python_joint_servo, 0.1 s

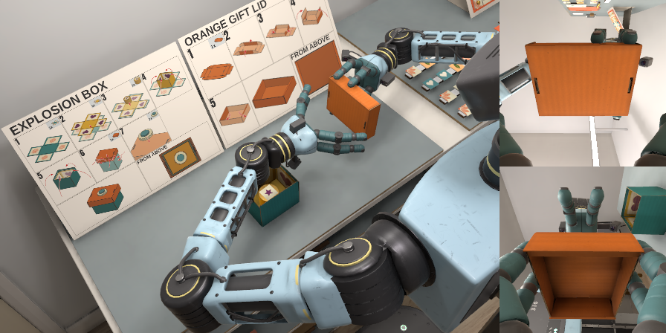R joints 60 52 -77 83 -11 71 -105, 463 -88 1043, -20 98 3, 1 3 -100, 91, tips 19 -52 131, 19 55 132, -19 53 132, -19 -53 131. L joints 55 49 -75 108 -23 33 -5, 427 -38 1046, 0 -100 -4, 100 0 1, 112, tips 19 89 117, 19 -89 117, -19 -89 117, -19 89 117. Torso joints 714. Base. Camera -110 489 1870, 53 -29 -80, -57 -82 -8
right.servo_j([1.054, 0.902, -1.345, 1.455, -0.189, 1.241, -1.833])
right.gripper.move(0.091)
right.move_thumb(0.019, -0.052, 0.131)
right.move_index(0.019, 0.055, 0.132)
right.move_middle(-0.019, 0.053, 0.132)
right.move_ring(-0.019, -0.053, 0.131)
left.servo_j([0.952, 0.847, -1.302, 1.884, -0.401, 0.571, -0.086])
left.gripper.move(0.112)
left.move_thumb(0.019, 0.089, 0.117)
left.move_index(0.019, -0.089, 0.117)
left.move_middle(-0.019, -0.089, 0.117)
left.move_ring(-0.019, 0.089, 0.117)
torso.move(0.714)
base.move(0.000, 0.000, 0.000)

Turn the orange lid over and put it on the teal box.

right.gripper.move(0.076)
right.move_thumb(0.019, -0.036, 0.133)
right.move_index(0.019, 0.028, 0.133)
right.move_middle(-0.019, 0.027, 0.132)
right.move_ring(-0.018, -0.029, 0.131)
left.servo_j([0.955, 0.819, -1.309, 1.871, -0.406, 0.561, -0.083])
left.move_thumb(0.019, 0.083, 0.121)
left.move_index(0.019, -0.082, 0.121)
left.move_middle(-0.019, -0.083, 0.121)
left.move_ring(-0.019, 0.083, 0.121)
